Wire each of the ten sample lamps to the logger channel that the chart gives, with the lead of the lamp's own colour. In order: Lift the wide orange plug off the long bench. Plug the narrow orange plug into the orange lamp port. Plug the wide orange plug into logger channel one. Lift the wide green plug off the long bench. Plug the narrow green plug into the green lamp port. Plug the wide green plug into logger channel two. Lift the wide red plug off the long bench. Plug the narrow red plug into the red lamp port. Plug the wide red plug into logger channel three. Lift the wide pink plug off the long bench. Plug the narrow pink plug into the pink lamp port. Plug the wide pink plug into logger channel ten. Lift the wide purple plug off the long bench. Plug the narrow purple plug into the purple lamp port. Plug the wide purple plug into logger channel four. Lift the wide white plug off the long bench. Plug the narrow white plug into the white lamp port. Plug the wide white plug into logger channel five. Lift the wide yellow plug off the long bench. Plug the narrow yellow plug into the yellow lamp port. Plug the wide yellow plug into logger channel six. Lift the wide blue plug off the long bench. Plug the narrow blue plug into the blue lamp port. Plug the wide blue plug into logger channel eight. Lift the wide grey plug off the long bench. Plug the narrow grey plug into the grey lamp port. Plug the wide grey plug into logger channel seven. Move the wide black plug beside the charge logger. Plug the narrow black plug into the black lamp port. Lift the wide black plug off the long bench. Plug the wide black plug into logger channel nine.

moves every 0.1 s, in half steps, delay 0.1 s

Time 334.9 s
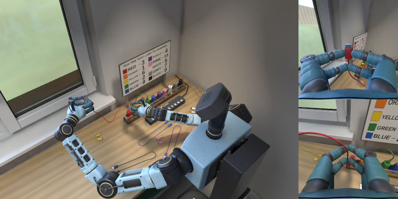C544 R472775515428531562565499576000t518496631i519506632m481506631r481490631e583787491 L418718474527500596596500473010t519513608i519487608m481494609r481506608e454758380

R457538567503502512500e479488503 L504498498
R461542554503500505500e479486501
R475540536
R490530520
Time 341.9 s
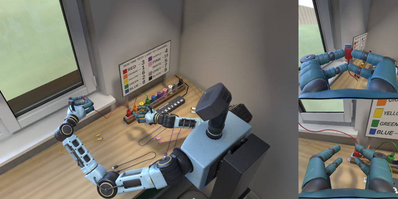C544 R481777501419526553555502583032t518475631i519523631m481523631r481477631e594792490 L419718474527500596596500473010t519513608i519487608m481494609r481506609e454758380

R523462441444460502500t500501500
R511466473424462503500
R506468493410462503500 L504500500501500502500
R502472504403464501500 L513506500502504508500
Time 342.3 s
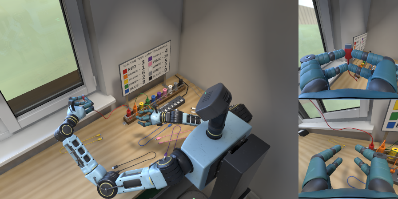C544 R485772488410535527536523590031t518476631i519524631m481523631r481477631e597792492 L419718474527500596596500473010t519513608i519487608m481494609r481506609e454758380

R499474507399464501500 L525516501502510519500
R499476507397464502500 L547534502504522536500
R499478507397466502500 L568550503509534551500
R496478506397466502500 L583566503514542562500
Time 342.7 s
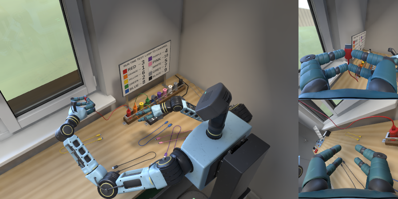C544 R484769488408539490520567572031t518476631i519524631m481523631r481477631e598790495 L421720474531501595595508469010t519513608i519487608m481494609r481506609e454759380

R495482504397466502500 L592574503521548568500
R494484501399466501500 L593578500528552569500
R494486496402466502500 L594580498536556567500
R487488491415472503500 L594582498543556564500
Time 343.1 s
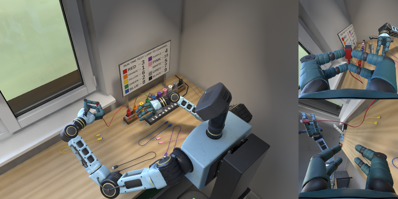C544 R483766488413522456510595528031t518476631i519524631m481523631r481477631e595791493 L435731474551506586577542452010t519513608i519487608m481494609r481506609e457765382

R476490487431478504500 L594586498551556560500
R460492481456486501500 L593588496557556555500
R449494477476492500500 L591588497563556550500
R442494475 L589588496569552543500
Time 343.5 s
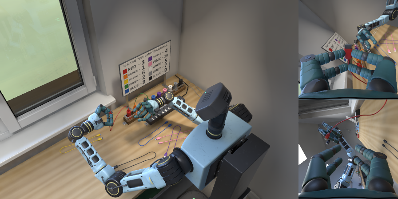C544 R480764486420499439507599489031t518476631i519524631m481523631r481477631e588791488 L449744474571507570542575450010t519513608i519487608m481494609r481506609e461772387

R442496475 L583584498570548536500
R452496478 L568570499559540527500
R466498485 L551552500544528519500
R481498492 L531530501527518511500
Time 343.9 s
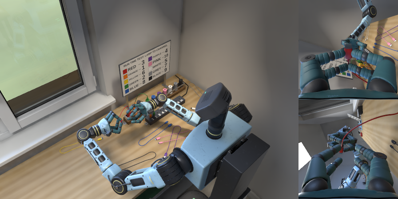C544 R470763482422496438508598484031t518476631i519524631m481523631r481477631e580788486 L462757473586501551514596474010t519513608i519487608m481494609r481506609e467779393

hold
hold
hold
hold
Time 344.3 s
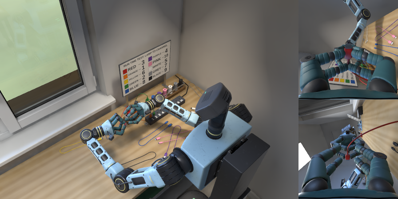C544 R467763481421497438508598485031t518476631i519524631m481523631r481477631e578787486 L465761473590499544508599485010t519513608i519487608m481494609r481506609e469780396

L504498498
hold
hold
hold
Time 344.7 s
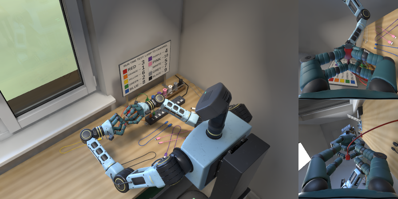C544 R467763481421497438508599485031t518476631i519524631m481523631r481477631e578787486 L465761472590499544508599485010t519513608i519487608m481494609r481506609e469780396

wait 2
R500498496
R494496492
R484496485500502500500
R477494480500504500500
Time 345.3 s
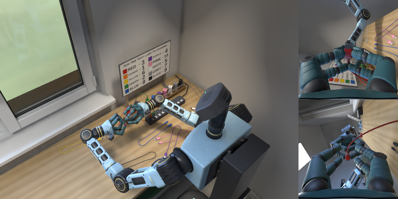C544 R467763481421497438508599485031t518476631i519524631m481523631r481477631e578787486 L465761472590499544508599485010t519513608i519487608m481494609r481506609e469780396

R474496477
R476496478
R482496484
R490496489503502501500
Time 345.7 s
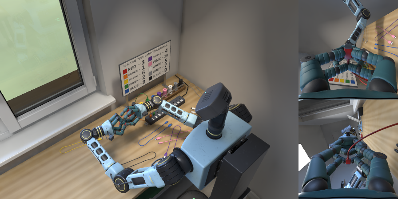C544 R463763478420497440508598484031t518476631i519524631m481523631r481477631e575786484 L465761472590499544508599485010t519513608i519487608m481494609r481506609e469780396

R495498494
hold
R501498497500500500500
hold
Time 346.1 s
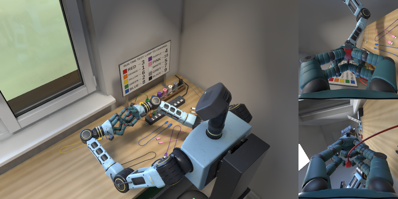C544 R461762476420497440507599485031t518476631i519524631m481523631r481477631e574786484 L465761472590499544508599485010t519513608i519487608m481494609r481506609e469780396

hold
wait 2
Rt500505500i500495500m500495500r500505500
hold
Rt500505500
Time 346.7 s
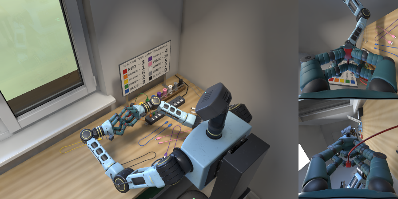C544 R461762476420497440508599485027t518478631i519522631m481522631r481478631e574786484 L465761472590499544508599485010t519513608i519487608m481494609r481506609e469780396

Rt500505500i500495500m500495500r500505500
Rt500505500i500495500m500495500r500505500
R503498501t500505500i500495500
Rt500505500i500495500m500495500r500505500
